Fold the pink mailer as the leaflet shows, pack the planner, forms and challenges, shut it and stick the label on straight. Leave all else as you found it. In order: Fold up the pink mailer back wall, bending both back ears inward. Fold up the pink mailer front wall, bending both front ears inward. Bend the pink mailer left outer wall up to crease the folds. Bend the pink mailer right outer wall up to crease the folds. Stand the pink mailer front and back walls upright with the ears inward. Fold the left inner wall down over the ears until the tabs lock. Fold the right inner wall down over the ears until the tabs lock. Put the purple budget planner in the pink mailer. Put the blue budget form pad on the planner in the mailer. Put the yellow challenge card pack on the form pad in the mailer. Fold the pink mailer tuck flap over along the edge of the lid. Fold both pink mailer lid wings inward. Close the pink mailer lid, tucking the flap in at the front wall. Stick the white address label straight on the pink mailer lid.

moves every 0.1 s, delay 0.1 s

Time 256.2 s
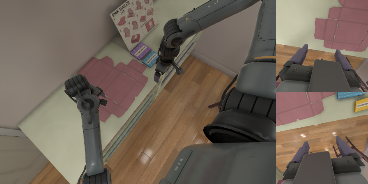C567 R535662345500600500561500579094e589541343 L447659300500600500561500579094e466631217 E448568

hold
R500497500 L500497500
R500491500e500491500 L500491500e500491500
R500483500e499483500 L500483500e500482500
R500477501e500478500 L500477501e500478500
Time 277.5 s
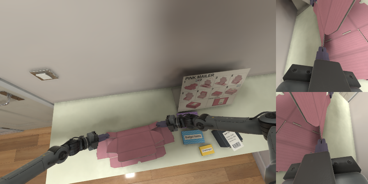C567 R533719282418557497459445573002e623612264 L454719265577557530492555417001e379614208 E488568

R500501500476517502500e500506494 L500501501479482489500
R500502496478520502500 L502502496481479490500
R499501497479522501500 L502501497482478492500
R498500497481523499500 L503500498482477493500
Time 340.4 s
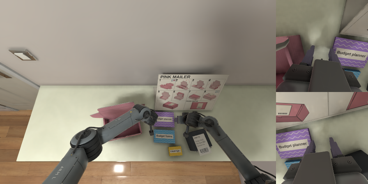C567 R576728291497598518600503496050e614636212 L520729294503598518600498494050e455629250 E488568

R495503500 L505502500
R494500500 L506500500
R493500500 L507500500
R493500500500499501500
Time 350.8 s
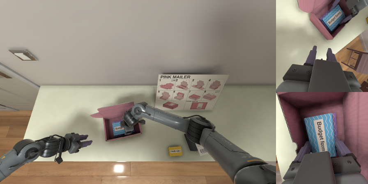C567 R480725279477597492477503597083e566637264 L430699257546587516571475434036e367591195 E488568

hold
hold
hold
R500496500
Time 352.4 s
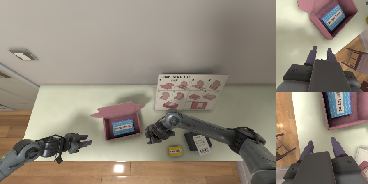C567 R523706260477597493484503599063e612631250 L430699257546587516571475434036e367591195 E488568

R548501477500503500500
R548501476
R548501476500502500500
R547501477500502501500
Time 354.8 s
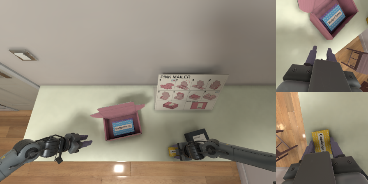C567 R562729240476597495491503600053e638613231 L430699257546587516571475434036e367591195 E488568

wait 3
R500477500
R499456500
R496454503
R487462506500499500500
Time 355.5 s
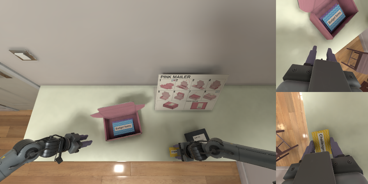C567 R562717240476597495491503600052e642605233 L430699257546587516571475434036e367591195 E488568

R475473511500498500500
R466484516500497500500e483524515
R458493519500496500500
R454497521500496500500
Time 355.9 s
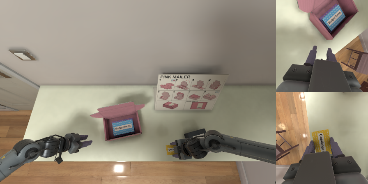C567 R550706246476597494488503599052e636613239 L430699257546587516571475434036e367591195 E488568

R452499521500497500500
R452499521500498500500
R453499521500498500500
R453500521500498499500
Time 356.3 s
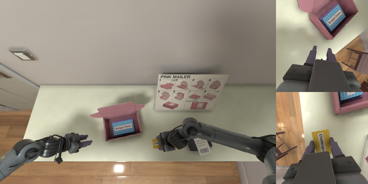C567 R528705255476597493483503599052e616629247 L430699257546587516571475434036e367591195 E488568

R453500520
R452500520500499500500
R453500520500498500500
R453499520e453502526
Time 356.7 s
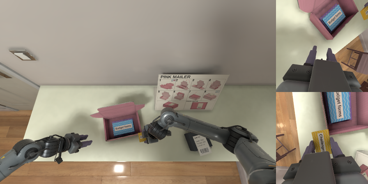C567 R507706264477597492481503598052e594637257 L430699257546587516571475434036e367591195 E488568

R452499520500499500500e454495529
R453500521500498500500e454495523
R455502519
R459507517500499501500
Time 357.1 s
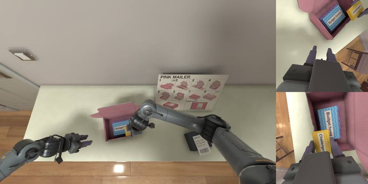C567 R486706273477597491478504598052e572635267 L430699257546587516571475434036e367591195 E488568

R473521511
R488535506
R498535501
R501526500
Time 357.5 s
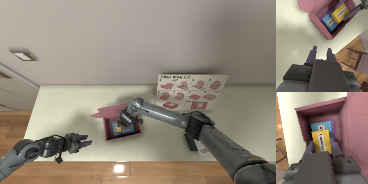C567 R476717278477597491478504597052e564635267 L430699257546587516571475434036e367591195 E488568

R501514500
R501505500
hold
hold
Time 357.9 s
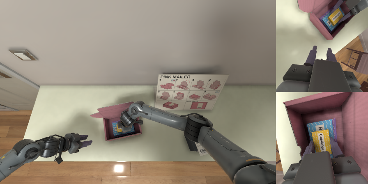C567 R476722278477597491478503597052e564636266 L430699257546587516571475434036e367591195 E488568

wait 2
R500500500500500500510 L501492507503504500500
R501497500 L503485515505508500500
R503478501 L503482519505510500500
R507458502500500500490 L503481519505510500500
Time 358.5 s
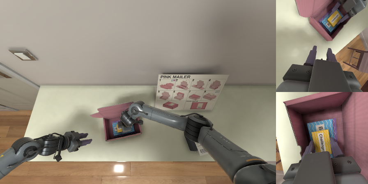C567 R477720277477597491478504597052e565636266 L431695261547586517566478428036e367591197 E488568

R509449504500500502490 L503481519506510499500
R509448504499500505460e521488516 L503482517506510499500
R509449504498500508460e527479525 L503483517505510500500
R509449505498499510460e532472528 L504482518505510500500
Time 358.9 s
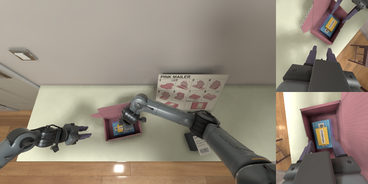C567 R480698279471595491478503598048e574630273 L432686269551585517553485417036e367590201 E488568

R508448505497499511460e533468528 L503482518505509499500
R506449506496500511460e530470522 L503483517505509499500
R501453511497500510462e522472519 L503482518505510500500
R495457517498500509500e513474518 L503482518505510500500
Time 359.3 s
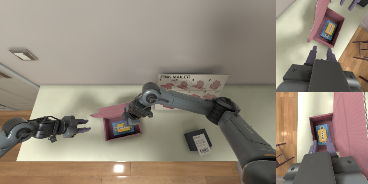C567 R483676282456589488477503597017e587617283 L433679277554583516540491409036e367589205 E488568

R487463524498499507500e500479516 L502482518506510499500e501496513
R481467530498499506500 L503482517506510499500
R476470535499500505500 L502482517505509500500
R477474534499500504500 L503484516505509500500
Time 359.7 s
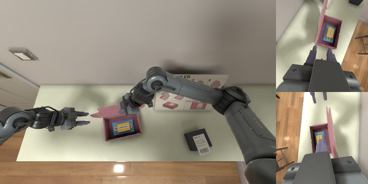C567 R477660293447584485476502597000e583609290 L434670285556581514526499403036e368588211 E488568

R486484520499500503500 L502490510
R495495506
hold
R500500500
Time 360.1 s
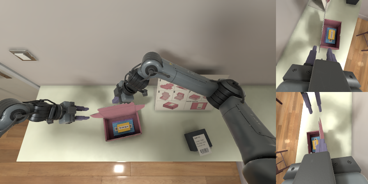C567 R472654301444582484476503597000e580607292 L435667288557581514520503402036e368588213 E488568

hold
hold
hold
R501501500
hold
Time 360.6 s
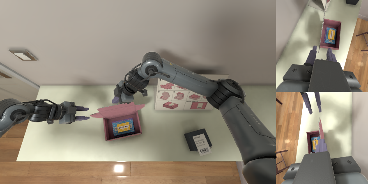C567 R472654301444582484476503597000e580607292 L435667288557581514520503402036e368588213 E488568

hold
hold
R492503497 L509513502
R485506495 L518527505
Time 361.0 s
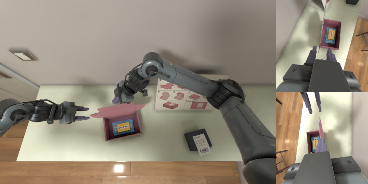C567 R472654301444582484477503597000e580607292 L435668288557581514520503402036e368588213 E488568

R484509495 L522533505
R486511496 L522532506
R489514497 L521531505500500500500
R492515498 L520529505
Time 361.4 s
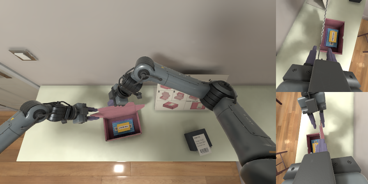C567 R464659298444581484476503597000e573609291 L446684291558581513519502402036e374599221 E488568

R496512498 L512518503500500500500
hold
L499500499
L499500499500500500464
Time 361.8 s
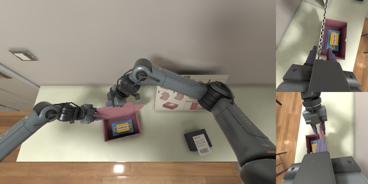C567 R463660299444581485476502597000e573610291 L449688292558581513519502402036e377602223 E488568

hold
hold
L500499499
hold
hold
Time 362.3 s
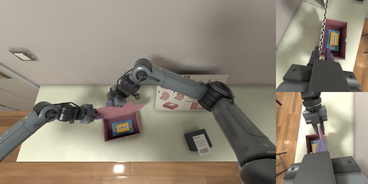C567 R463660299444581484476502597000e573610291 L449688292558581513519502402011e377602223 E488568

hold
hold
R501508496
R503509487
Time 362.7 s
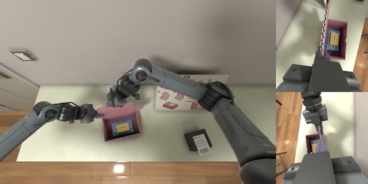C567 R463661298444581484476503597000e573610291 L449688292558581513520502402006e377602223 E488568

R504507478
R505512473
R505518473
R505526476
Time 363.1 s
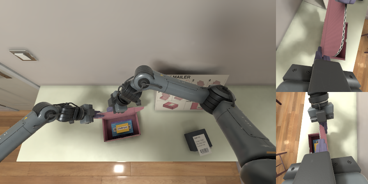C567 R465662289443581486477501597000e576614288 L449688292558581514519503402006e376602222 E488568

R505533480
R503538488
R501536497
R499528505
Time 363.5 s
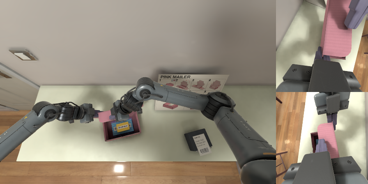C567 R466675284444581484476503597000e577619284 L449688292557581514521503402006e376601222 E488568

R499524510
R500517509
hold
hold
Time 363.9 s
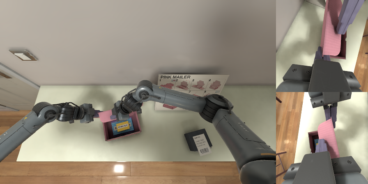C567 R465680286444581484476503597000e577621283 L449688293557581515521504402006e376602222 E488568

R501506502501501499500
hold
hold
R503492496
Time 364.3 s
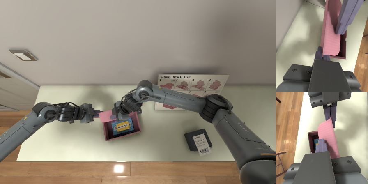C567 R465680286444581484476503597000e577621283 L449688293557581515521504402006e376602222 E488568

R507479492
R509471498
R514470506500500500530 L500500499499501500524
R525475513
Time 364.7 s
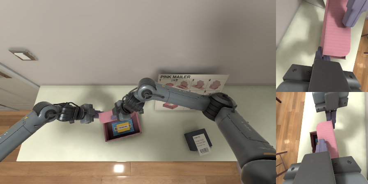C567 R468671284444582485477502597000e579619284 L449688292558581513520502402006e377602223 E488568

R537484517e533484504 L500500500500500500500
R543491519
R543496519
R542503517501500501500
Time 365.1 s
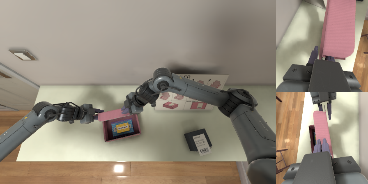C567 R487664293444582485477502597022e596611285 L449688292558581513520502402030e377601222 E488568

R542509517
R543512516 L500501500
R543513517501500501500 L498501500
R542514517502500501500 L490500498
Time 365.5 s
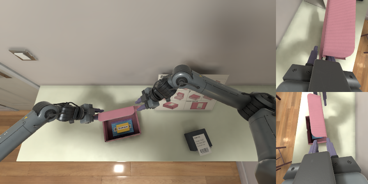C567 R506669301443581486477500597030e612608278 L449688292558581513519502402030e377601222 E488568

R537516515 L481499495
R517522509 L471497494
R498527503 L468497493e490486489
R492519499 L478499495
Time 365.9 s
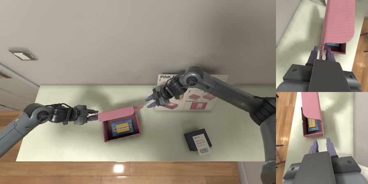C567 R515678305443581487477499597030e615609275 L438687289558581513520502402030e373597218 E488568

R497506500 L493500499
hold
hold
hold
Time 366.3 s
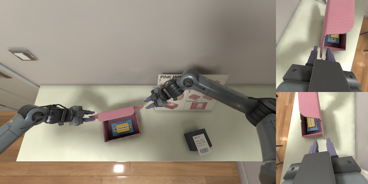C567 R514680305443581487477499597030e615609275 L436687289558581513519502402030e372597217 E488568

R500500500
R499500498501500501500 L500500500
R496500495503499501500 L499500498501500500500
R492504495503499501500 L498500496502500500500
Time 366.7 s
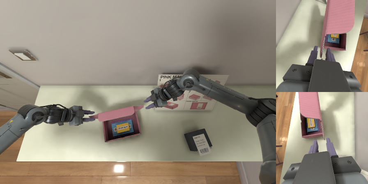C567 R513680304442581488476497597030e615610274 L436687289558581514519503402030e372596217 E488568

R490511497 L497500496
R489515498501500500500 L498500497501499500500
R489516499 L498500497502499501500
R491513498500500500470 L498500497501500501470
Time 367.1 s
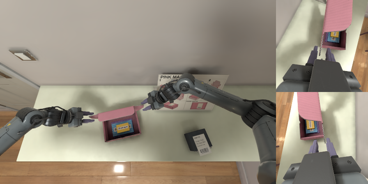C567 R509686303442581489476495597030e611613274 L435687287557581516520505402030e371596214 E488568

L499500499500500500500
hold
hold
hold
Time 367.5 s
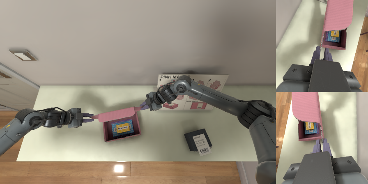C567 R507687303442581489476495597002e610614274 L435687287557581516520505402003e371596214 E488568

hold
R500501496502507501500 L502502496503493500500
R501503487506519503500 L504503488507481499500
R501504478507527505500 L508504480510473498500
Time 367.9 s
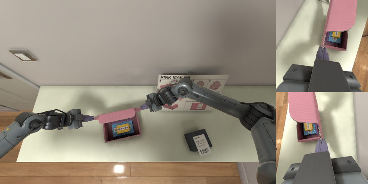C567 R508687301440580501489490599002e616616268 L435687285554580528533510406001e369595206 E488568

R500505477507530507500 L510505480510470497500
R497505482505531508500e515515460 L511505484508469495500
R495504485501531508500 L511505488505469494500
R492503487499531509500 L512504491503469493500
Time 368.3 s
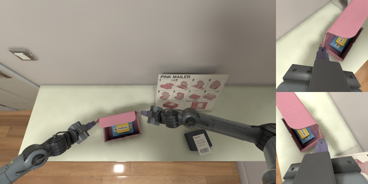C567 R508689293442572537537482591002e623622250 L439689278536572559573517434001e368595192 E488568

R490503488499531509500 L512504493503470492500
R489503488499530509500 L514503494504470492500
R489502490499530510500 L515503495504470492500e523541497
R488502491499530510500 L515502497504470492500
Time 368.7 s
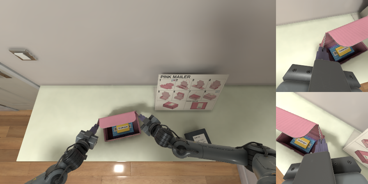C567 R505690288458566562577489563002e611637234 L444690275510566574597510477001e376610189 E488568

R487501492499529510500 L514502499504471492500
R487502492501527511500e447522471 L513503498506473492500
R489504492504524511500e453515471 L513505497509476493500
R494509489512517511500e469507466 L511510493516483496500e549536479
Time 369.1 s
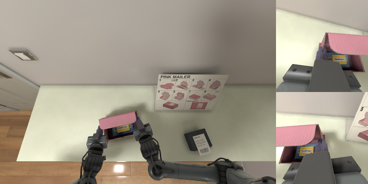C567 R500692285481560578597499524002e586648219 L449691274484560579598500520001e395632187 E488568

R500517484522506510500e487501464 L507518486525493501500e545524464
R503522481528499508500e492498470 L505523481529500506500e543517463
R503522484528497506500e480499474 L503523483529502507500e548517472
R501519488524497505500e472500477 L502520488524502506500e547515482
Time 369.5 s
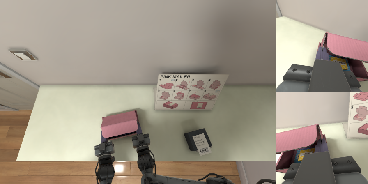C567 R501700279479523595598501521002e578648205 L451700268478523595597497524001e415641173 E488568

R500511492512498503500e481500487 L502512493513501504500e529509492
L502504497e509502498
R498499500 Le501500499
hold
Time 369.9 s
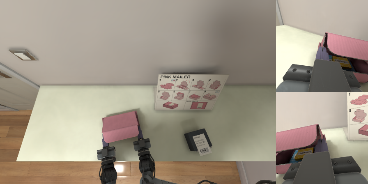C567 R502703277478512597598501522002e573648202 L451703265477512597597498523001e423643171 E488568

L501500501501501500500
R498499499500498501500 L500500500500500500500
hold
hold
hold
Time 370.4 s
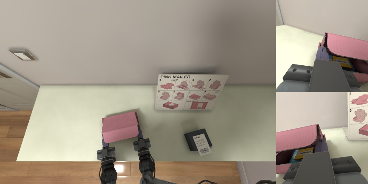C567 R501703277478512597598501522002e573648202 L451703265477513596597498524001e423643170 E488568

R499499500 L501500501500500500522
hold
hold
hold
hold
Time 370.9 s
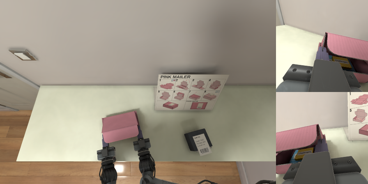C567 R501703277478513597598501522002e573648202 L451703265476513596597498524001e423643170 E488568

hold
L500499498500502500476
L499496485497506502500e484489485
L496493474492510504500e468479475
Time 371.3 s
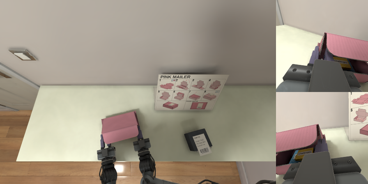C567 R501703277477513596597501523002e574648202 L451703264479513597598499521023e420641168 E488568

L486491480485517507500e443463477
R501500500501501501500 L474488493479523509500e426448486
L469486501476527512500e421437501
L469487506475530515500e423431522
